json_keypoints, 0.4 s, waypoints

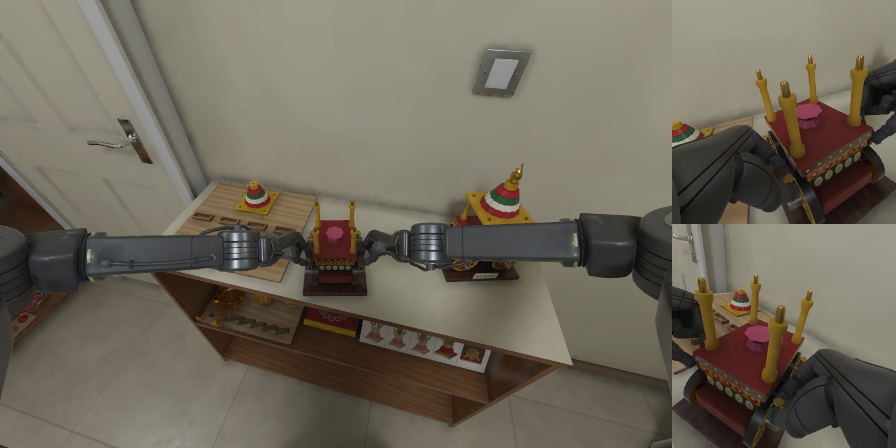R 530 -61 91, -8 47 -88, 99 12 -3, 1, tips 15 29 104, 14 48 105, 6 38 53, -9 36 47, -18 35 42. L 528 67 92, -2 -48 -88, -99 10 -3, 1, tips 13 -30 104, 13 -49 106, 6 -38 53, -8 -36 47, -18 -35 43. Base. Head 0 45. Camera 136 0 608, 70 0 -71, 0 -100 0
{"right": {"points": [539.1, -117.5, 196.4, 519.0, -62.4, 91.1, 540.4, -59.9, 90.6], "thumb": [14.7, 28.9, 104.0], "index": [13.6, 48.0, 105.2], "middle": [5.7, 38.1, 52.9], "ring": [-8.8, 36.3, 47.0], "little": [-18.3, 35.3, 42.3]}, "left": {"points": [530.5, 124.3, 196.8, 517.3, 67.9, 91.2, 538.0, 65.8, 91.8], "thumb": [12.6, -30.0, 104.4], "index": [13.2, -48.9, 105.6], "middle": [5.6, -37.9, 52.9], "ring": [-8.1, -35.7, 46.8], "little": [-18.4, -35.4, 42.8]}, "base": [0.0, 0.0, 0.000], "head": [0.001, 0.787]}

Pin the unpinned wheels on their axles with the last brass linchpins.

{"right": {"points": [539.1, -117.4, 194.4, 519.7, -62.4, 89.0, 539.7, -60.0, 88.5], "thumb": [14.7, 40.9, 100.1], "index": [15.4, 35.7, 100.1], "middle": [5.7, 38.0, 52.7], "ring": [-9.1, 35.8, 46.6], "little": [-17.7, 34.5, 42.9]}, "left": {"points": [530.4, 124.4, 195.3, 517.6, 67.9, 89.7, 537.5, 65.9, 90.2], "thumb": [14.5, -43.2, 100.1], "index": [16.2, -34.9, 100.4], "ring": [-8.1, -35.8, 46.6], "little": [-18.2, -35.5, 42.8]}}
